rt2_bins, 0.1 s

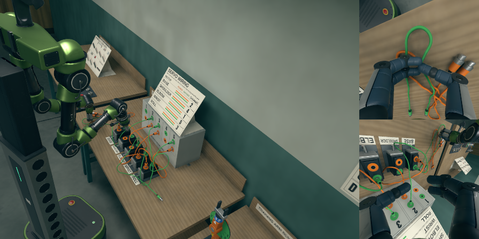R 418 -172 277, 41 57 -71, 4 77 64, 30, tips 0 -24 129, 12 22 130, -12 23 130. L 494 252 30, 0 0 -100, 70 71 0, 0, tips 0 6 127, 12 -3 130, -12 -3 130. Base. Camera -548 -1201 1359, 69 42 -59, 59 -80 11

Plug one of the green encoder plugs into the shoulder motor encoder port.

0 128 128 128 128 128 128 195 128 128 128 128 128 128 128 128 128 128 128 128 128 128 128 255 128 131 130 128 125 129 128 126 129 128 128 128
